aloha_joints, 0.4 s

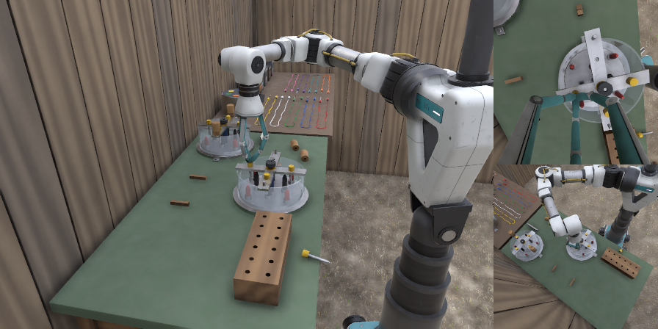R joints 110 67 -102 110 -83 90 102, 458 -280 131, 0 0 -100, -52 85 0, 0, tips 0 -6 200, 5 3 200, -5 3 200. Torso joints 306. Base. Camera 489 738 625, -2 -89 -45, -100 3 -2
[1.919, 1.161, -1.777, 1.924, -1.457, 1.577, 1.775, 0.00, 0.000, -0.006, 0.200, 0.005, 0.003, 0.200, -0.005, 0.003, 0.200, 0.306, 0.000, 0.000, 0.000]

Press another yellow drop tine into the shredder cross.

[1.901, 1.161, -1.782, 1.924, -1.470, 1.559, 1.775, 0.00, 0.000, -0.001, 0.198, -0.003, -0.002, 0.197, 0.003, -0.001, 0.197, 0.306, 0.000, 0.000, 0.000]
